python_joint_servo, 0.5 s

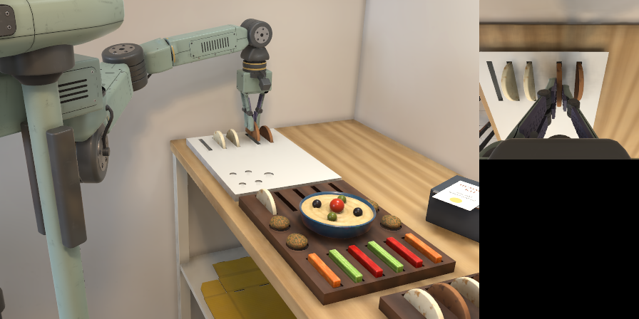R joints -38 101 86 65 82 98 95, 857 62 65, 0 0 -100, 85 -52 0, 8. Torso joints 618. Base. Camera -270 -729 517, 74 55 -38, 60 -80 2
arm.servo_j([-0.672, 1.759, 1.503, 1.127, 1.430, 1.713, 1.650])
arm.gripper.move(0.008)
torso.move(0.618)
base.move(0.000, 0.000, 0.000)

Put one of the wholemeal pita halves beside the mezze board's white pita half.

arm.servo_j([-0.723, 1.835, 1.423, 1.372, 1.338, 1.763, 1.431])
